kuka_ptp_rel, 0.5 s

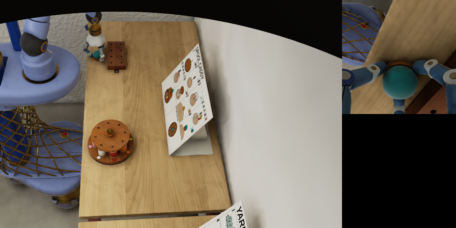R joints -61 31 -20 135 33 19 11, 294 219 18, 0 0 -100, 100 2 0, 45, tips 0 -29 147, 27 16 147, -27 16 147. Torso joints 533. Base. Camera 464 -1356 1512, 10 62 -78, 100 -6 7

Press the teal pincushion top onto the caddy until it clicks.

PTP_REL {A1 0.07, A2 -3.47, A3 -3.06, A4 1.49, A5 -2.75, A6 2.11, A7 -0.19}
GRIP(26.5)
SET_thumb({thumb_x 0.0, thumb_y 18.1, thumb_z -9.0})
SET_index({index_x -22.0, index_y -13.0, index_z -12.5})
SET_middle({middle_x 23.4, middle_y -14.0, middle_z -13.2})
